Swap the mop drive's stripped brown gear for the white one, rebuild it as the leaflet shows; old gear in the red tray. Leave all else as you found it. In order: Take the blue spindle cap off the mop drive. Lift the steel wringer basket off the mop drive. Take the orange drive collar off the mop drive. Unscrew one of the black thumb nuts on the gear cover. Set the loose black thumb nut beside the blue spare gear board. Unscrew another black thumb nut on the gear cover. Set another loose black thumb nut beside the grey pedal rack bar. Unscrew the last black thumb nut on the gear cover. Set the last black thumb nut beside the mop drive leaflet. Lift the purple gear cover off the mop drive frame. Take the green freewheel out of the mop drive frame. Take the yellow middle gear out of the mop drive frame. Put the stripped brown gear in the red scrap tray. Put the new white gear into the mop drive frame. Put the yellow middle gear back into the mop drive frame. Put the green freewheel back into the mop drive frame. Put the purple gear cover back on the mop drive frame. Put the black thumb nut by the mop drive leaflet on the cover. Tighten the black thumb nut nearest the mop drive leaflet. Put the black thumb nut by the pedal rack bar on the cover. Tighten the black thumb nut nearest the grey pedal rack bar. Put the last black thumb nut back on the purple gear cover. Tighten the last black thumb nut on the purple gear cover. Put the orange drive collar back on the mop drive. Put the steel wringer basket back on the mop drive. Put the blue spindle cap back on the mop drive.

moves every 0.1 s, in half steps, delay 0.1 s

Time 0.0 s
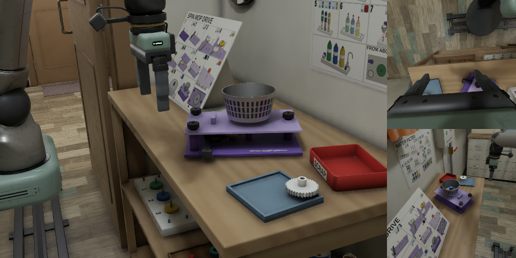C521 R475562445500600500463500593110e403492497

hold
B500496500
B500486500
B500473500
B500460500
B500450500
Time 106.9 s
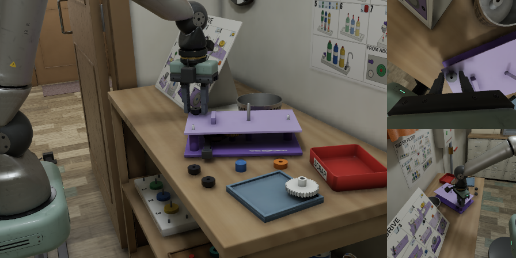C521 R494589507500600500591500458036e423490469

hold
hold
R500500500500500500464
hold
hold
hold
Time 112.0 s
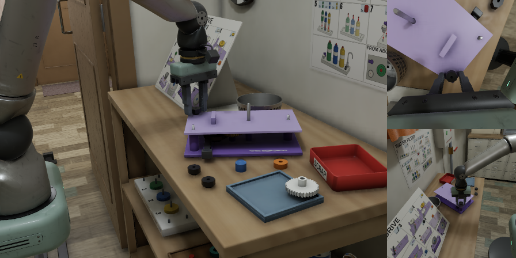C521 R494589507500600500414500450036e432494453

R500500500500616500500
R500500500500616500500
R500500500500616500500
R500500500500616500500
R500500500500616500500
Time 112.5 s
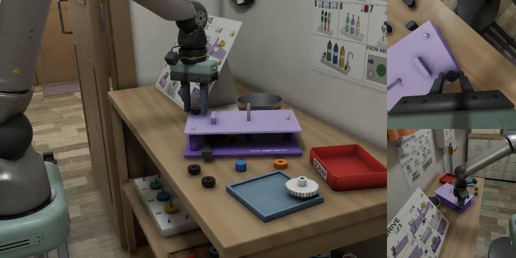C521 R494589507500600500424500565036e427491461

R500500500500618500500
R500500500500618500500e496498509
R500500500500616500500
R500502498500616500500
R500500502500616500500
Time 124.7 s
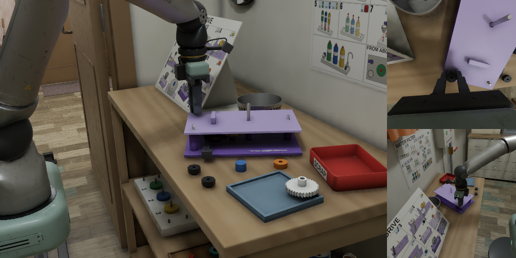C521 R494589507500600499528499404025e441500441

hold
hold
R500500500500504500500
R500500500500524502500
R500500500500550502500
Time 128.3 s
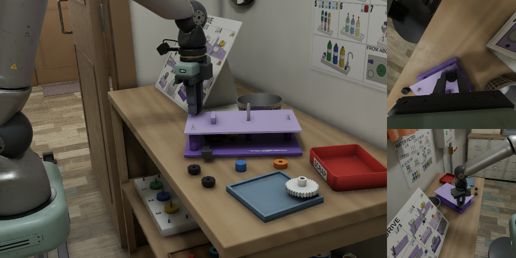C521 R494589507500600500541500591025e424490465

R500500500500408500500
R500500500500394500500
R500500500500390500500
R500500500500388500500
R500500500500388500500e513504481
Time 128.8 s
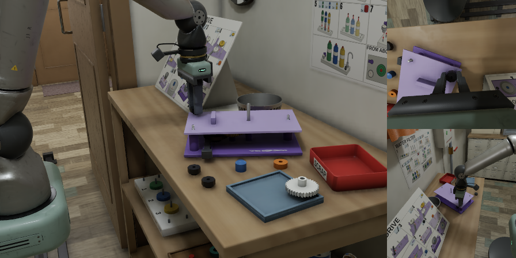C521 R494589507500600500453500588025e425491462

R500500500500388500500
R500500500500388500500
R500500500500388500500
R500500500500390500500
R500500500500390500500e518510474
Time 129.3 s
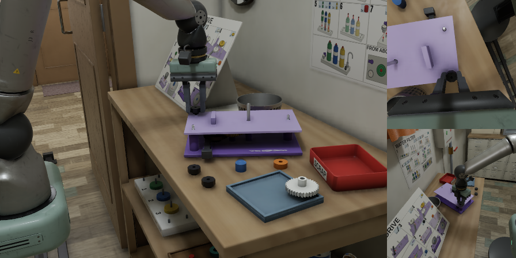C521 R494589507500600500400500501025e428492458

R500500500500388500500
R500500500500388500500
R500500500500388500500
R500500500500402500500
R500500500500424500500e519512472
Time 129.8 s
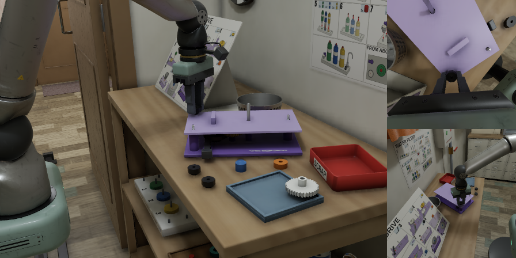C521 R494589507500600500457500410025e434495449

R500498500500452500500
R500496500500480500500
hold
hold
R500500500500500500500
hold
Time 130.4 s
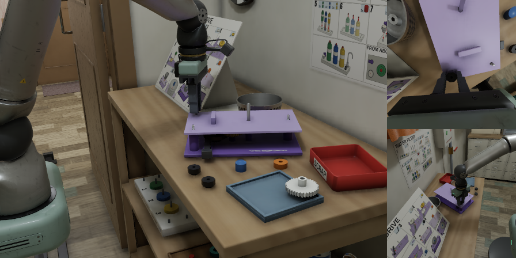C521 R494588507500600500478500403025e436496446

hold
R500480500
R500460502500502500500
R495460507500516500500
R492470514500534500500
R486490523500558500500
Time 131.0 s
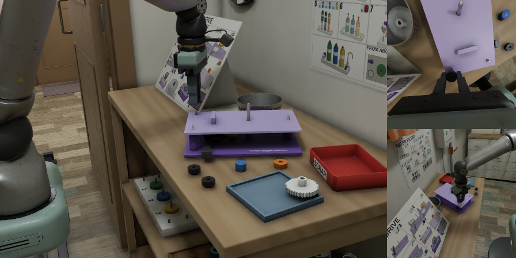C521 R493582508500600500473500404025e432494448

R480508532500578500500
R477520539500588500500
R477528539500592500500
R479530539500594500500
R479530539500594500500
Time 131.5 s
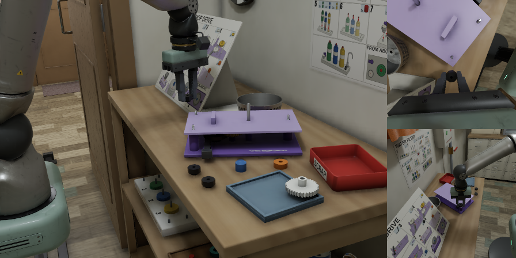C521 R488584517500600500416500446025e429492457

R477532539500594500500
R477536539500592500500e511506526
R482542534500580500500
R486550525500562500500
R490552514502536500500
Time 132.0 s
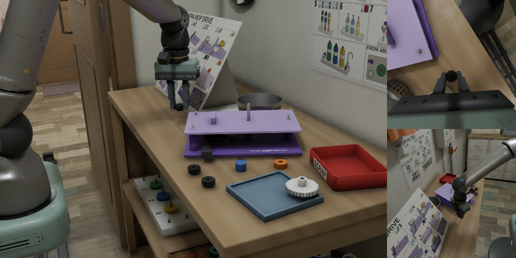C521 R482594527500600500404500528025e431493465

R497550505502514500500
R500538500
R500524500
hold
hold
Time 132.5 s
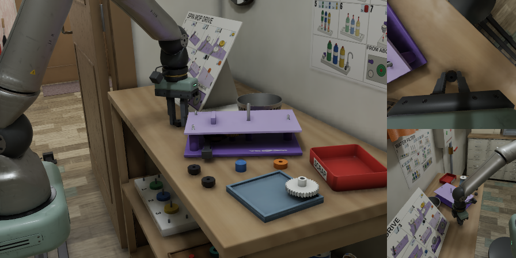C521 R481605529500600500410500544025e436496469

R500502500500500500515
hold
hold
hold
R500496500
R500478500
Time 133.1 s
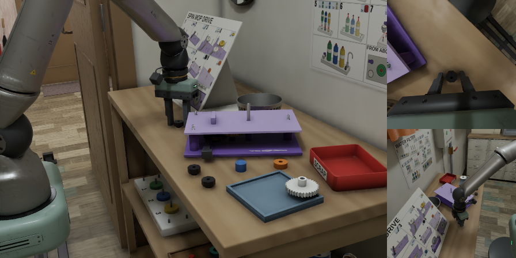C521 R481606529500600500410500544040e436496469

R502458498
R506436491500498500500
R513422481500494500492
R524424463500488500500
R536436444500482500500
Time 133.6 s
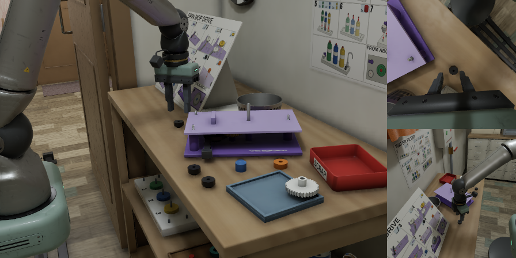C521 R482592527500600500409500542040e429492466

R546454432500478500500
R549470426498476500500
R552478421498476500500
R552484421500476500500e513504469
R549492426500476500500e517508468
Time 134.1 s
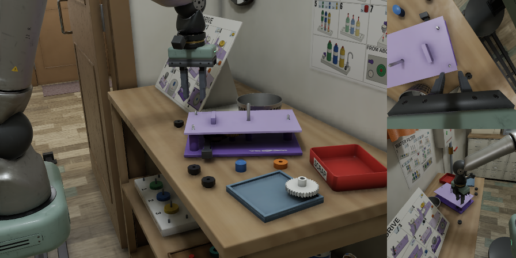C521 R495580508500600500402500522032e425491459

R543504435500478500500
R529516458500486500500
R516522479500494500500
R505516493
hold
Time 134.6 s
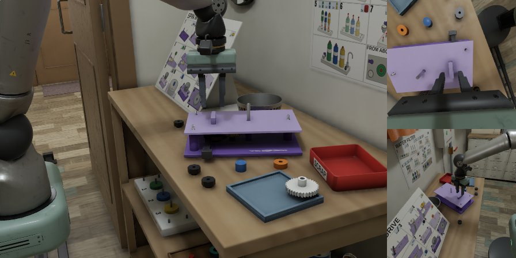C521 R505582494499600501400499506032e430493453

hold
hold
hold
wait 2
R500518500
R500536498
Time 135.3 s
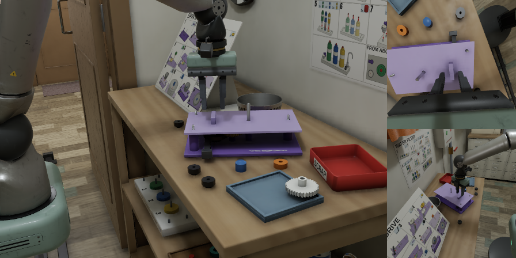C521 R505583494500600501400500506032e430493453

R500536498
R498522500
R500512500
R500504500
hold
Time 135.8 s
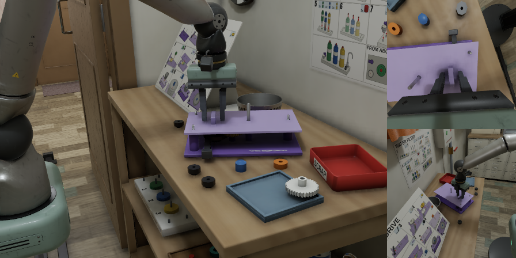C521 R504590493500600500400499506032e433494453

R500498500500500498468
hold
R500500500
hold
R500496500
R500478500
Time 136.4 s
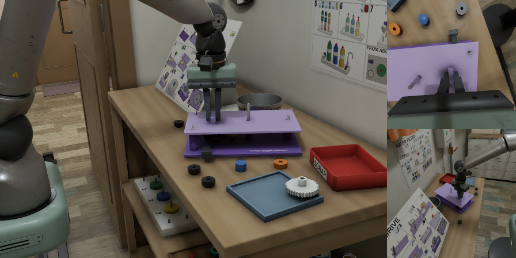C521 R504590493500600500400500506011e432494453

R500452500
R500430500
R500418502
R492432514500504500500
R483454530500510500500
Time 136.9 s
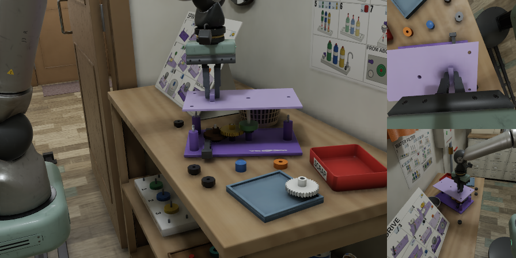C521 R504574494500600500400500507011e427492454

R469476555500518500500
R455490577500526500500
R447504587500530500500
R445510589500530500500
R447512589500530500500
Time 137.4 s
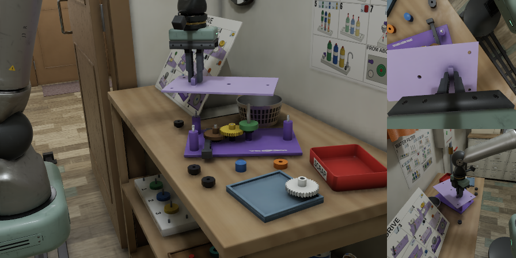C521 R493570512500600500404500529011e422490460

R447512589500532500500e508502521
R447512589500532498500
R447512589500532498500
R448512591502532500500
R447512589502532500500
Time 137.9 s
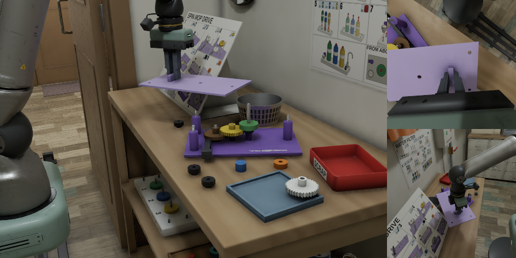C521 R478574537500600500417500556011e424490468

R447512589500530500500
R447512589500530500500
R447512589502532500500
R445512589502532500500
R447514589500532500500
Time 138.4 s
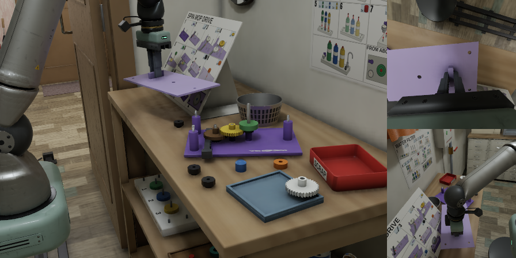C521 R463577562500600500438500579011e429494480

R447518589500530500500e518528562
R452530580500528498500e516532562
R458544569500526500500
R470562548500518500500
R486576525
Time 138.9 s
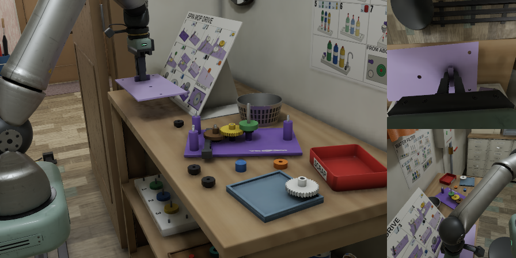C521 R450586584500600500461500592011e433502497

R496576509500502500500
R500566500
R500544498
R500524498
R500510498
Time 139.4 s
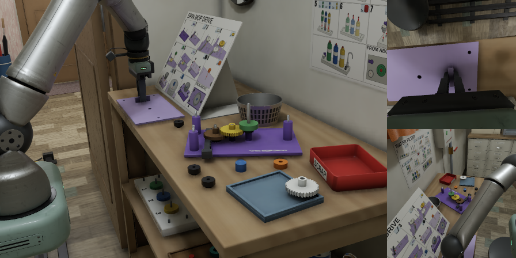C521 R449604586500600500463500593011e436508504

R500502500
hold
hold
R500502500500500500521
hold
hold
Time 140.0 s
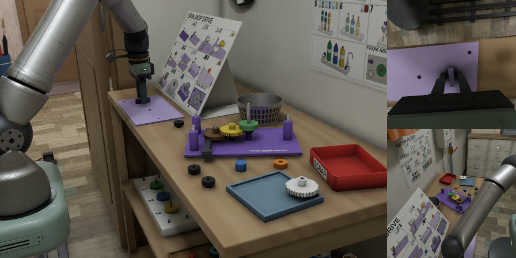C521 R449604586500600500463500593032e436508504

hold
R500488500
R500468500
R507452493
R516448479
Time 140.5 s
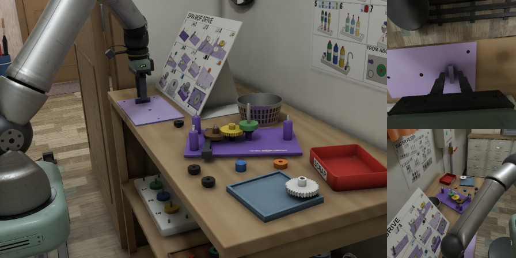C521 R450598585500600500463500593032e435506502

R533454459500502500528
R549462438e502474447
R561470426
R565476421
R564480419
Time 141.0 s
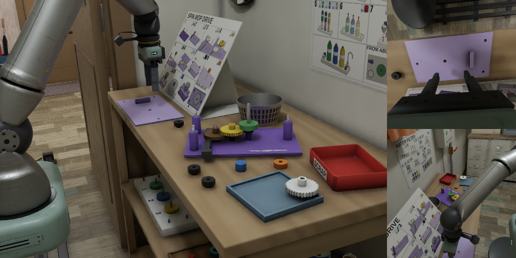C521 R463588568500600500464500593060e434499488

R566480419500502500500
R566482419
R567482420
R565480421
R564480419498502500500
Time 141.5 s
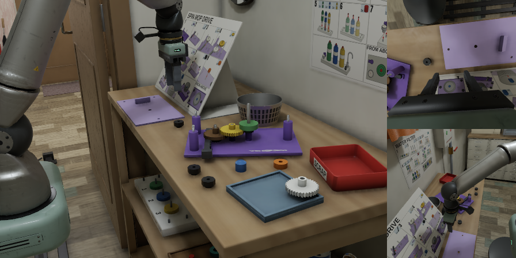C521 R480583548500600501465499594060e432495478

R566482419e506498464
R567482420
R564480419
R565480421500502500500
R566482419
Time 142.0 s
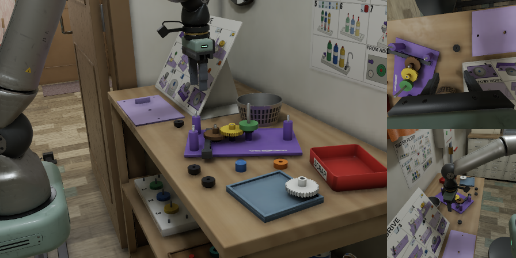C521 R498578526500600500466500594060e433494468

R567482420
R565480421
R564482419
R563488421500502500500
R561496426e531518472
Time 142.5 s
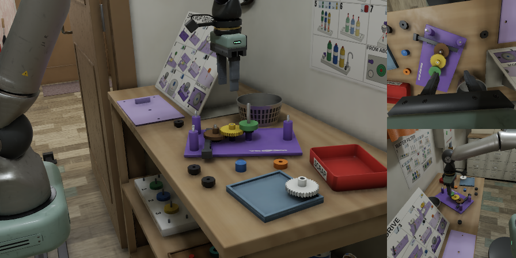C521 R516573503499600500466499594060e438496462

R548508442e530518476
R530522464e520512486
R514522485e511506494
R505512495e504502497
hold
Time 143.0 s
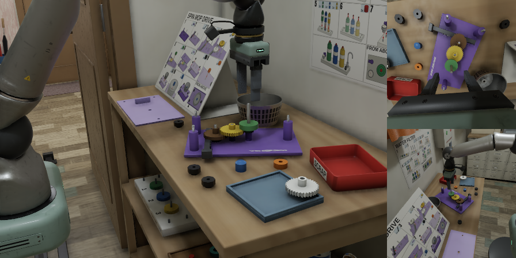C521 R526576492499600501467499594060e444500457

hold
hold
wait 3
R498516500
R498534500
R500550500
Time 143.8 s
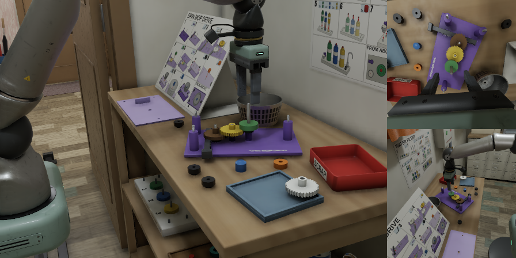C521 R525579492500600500467499594060e444500457

R500560500
R500556500
R500546500
R500532500
R500520500
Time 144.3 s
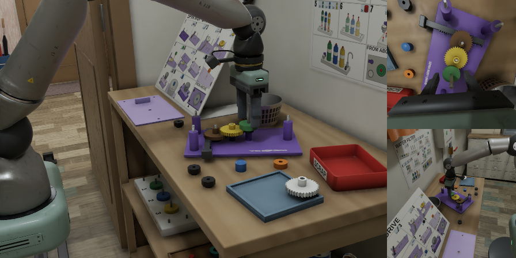C521 R525593492499600500467499594060e448503457

hold
R500502500
R500500500500500498460
R500500500500500500460
R500500500500500500460
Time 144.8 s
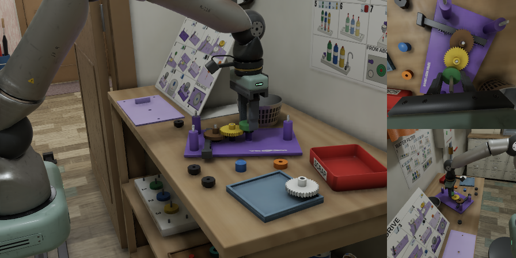C521 R525594492500600500467500594042e449503457

R500500500500500500490
R498496500500500500490
R500476500500500500490
R500450500
R500422500
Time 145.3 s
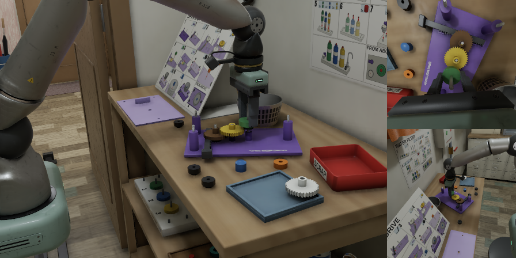C521 R525591492500600500467500594042e448503457

R500404500
R498404500e482490499
R494420503e486492499
R477450508
R455478519
